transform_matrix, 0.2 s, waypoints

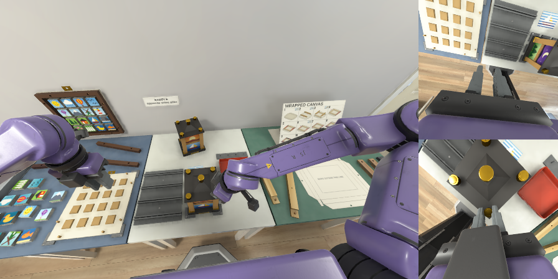R 329 -60 195, 19 25 -95, 79 -61 0, 19. L 349 290 302, 0 0 -100, 1 -100 0, 26. Base. Camera 129 -9 704, 67 -8 -74, -11 -99 0
right matrix: 0.578 0.793 0.192 0.329 0.754 -0.609 0.247 -0.060 0.313 0.002 -0.950 0.195; gripper: 0.019
left matrix: 1.000 0.008 -0.001 0.349 0.008 -1.000 -0.003 0.290 -0.001 0.003 -1.000 0.302; gripper: 0.026
base: 0.000 0.000 0.000

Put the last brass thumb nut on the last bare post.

right matrix: 0.578 0.793 0.192 0.330 0.754 -0.609 0.246 -0.060 0.312 0.003 -0.950 0.185; gripper: 0.016
left matrix: 1.000 0.009 -0.004 0.349 0.009 -1.000 0.003 0.290 -0.004 -0.003 -1.000 0.302
